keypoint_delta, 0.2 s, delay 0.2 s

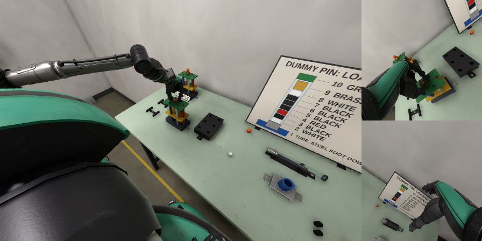R 398 23 275, 0 100 0, 62 0 78, 96, tips 15 -12 123, 21 106 124, 4 106 125, -13 107 122, -28 104 102. L -41 323 437, 1 100 0, -66 1 -75, 5, tips 4 -32 124, 26 -61 125, 7 -45 69, -10 -40 63, -22 -41 56. Base. Head 39 43. Camera 1337, -4 73 68, 100 5 0

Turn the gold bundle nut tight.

R500500500 L500500501503501503497501496t492499500i505500500m500500499r500500500l500500500 B500500500
